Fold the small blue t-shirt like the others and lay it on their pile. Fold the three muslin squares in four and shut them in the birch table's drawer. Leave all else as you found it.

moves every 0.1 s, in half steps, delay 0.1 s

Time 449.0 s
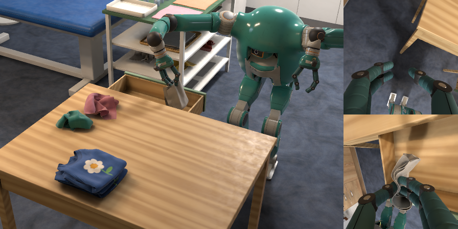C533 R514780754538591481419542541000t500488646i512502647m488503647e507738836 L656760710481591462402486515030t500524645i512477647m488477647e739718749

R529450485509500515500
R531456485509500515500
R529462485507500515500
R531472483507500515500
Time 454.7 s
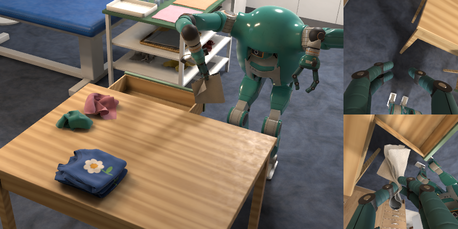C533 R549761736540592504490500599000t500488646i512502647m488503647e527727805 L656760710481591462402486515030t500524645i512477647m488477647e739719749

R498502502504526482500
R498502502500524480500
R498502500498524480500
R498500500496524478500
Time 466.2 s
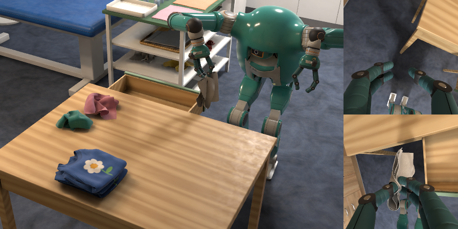C533 R549761736526594478423534554000t500488646i512502647m488502647e517730817 L656760710481591462402486515030t500524645i512477647m488477647e739719749

R500498498524522500500
R500500500524522500500
R500500498522522500500
R500500498522520500500
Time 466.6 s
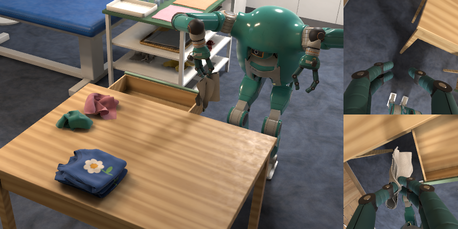C533 R549761736524597491433523571000t500488646i512502647m488502647e522728811 L656760710481591462402486515030t500524645i512477647m488477647e739719749

R500500498524520500500
R500500498524522500500
R500500498522522500500
R500500498518524496500
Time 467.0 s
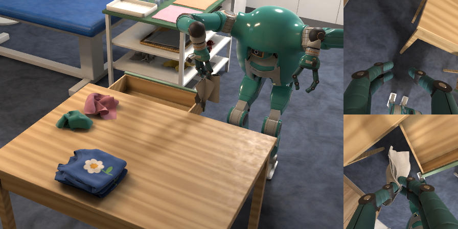C533 R549761736524597504446510583000t500488646i512502647m488502647e528726804 L656760710481591462402486515030t500524645i512477647m488477647e739719749

R500500500511526491500
R498502500509528487500
R498500500509528487500
R498500500509526487500
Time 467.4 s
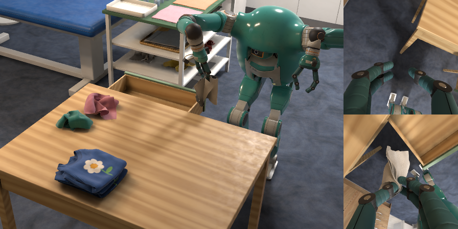C533 R549761736533594506464506593000t500488646i512502647m488502647e528727803 L656760710481591462402486515030t500524645i512477647m488477647e739719749

R498500500509528487500
R498502500509528487500
R498500500507528487500
R500500500507528487500
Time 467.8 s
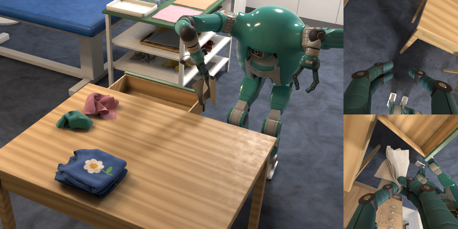C533 R549761736542590504485502599000t500488646i512502647m488502647e527729805 L656760710481591462402486515030t500524645i512477647m488477647e739719749

R498500500509528487500
R498502500507526485500
R498502500505526484500
R498500502500524482500
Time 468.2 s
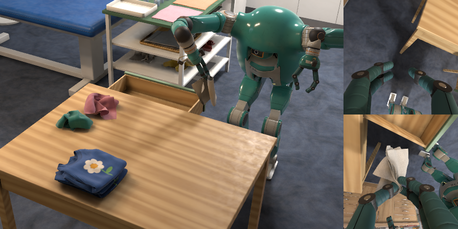C533 R548761736552585499505498600000t500488646i512502647m488502647e523732808 L656760710481591462402486515030t500524645i512477647m488477647e739719749

R498500502498524480500e471514535
R498502502496524478500
R498502502496524478500
R498502502496522478500
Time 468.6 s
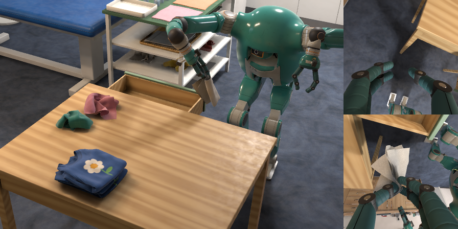C533 R548761736563576487522498598000t500488646i512502647m488502647e517735815 L656760710481591462402486515030t500524645i512477647m488477647e739718749

R498500502496522478500
R498500502498518482500
R498502502499514488500
R500502500499508492500
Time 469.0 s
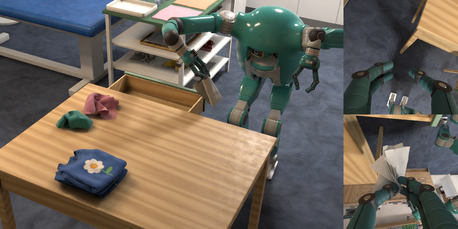C533 R548761736570568477535496594000t500489646i512502647m488502647e513739822 L656760710481591462402486515030t500524645i512477647m488477647e739718749

hold
hold
hold
hold
